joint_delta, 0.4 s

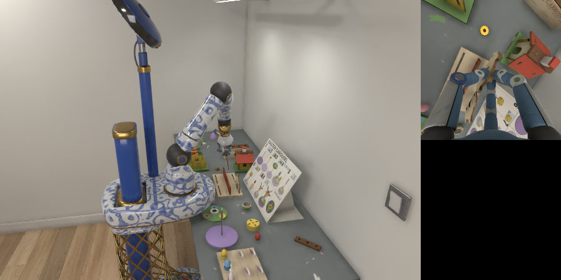R joints -9 35 46 116 -44 26 87, 375 364 160, 12 28 -95, 99 -8 11, 3, tips 0 -12 146, 4 5 146, -8 5 144. Torso joints 591. Base. Camera -54 -1261 953, 19 90 -39, 98 -20 -1

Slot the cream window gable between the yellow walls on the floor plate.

R362528487431504531572497t500510494i489491492m509494494 B500500500
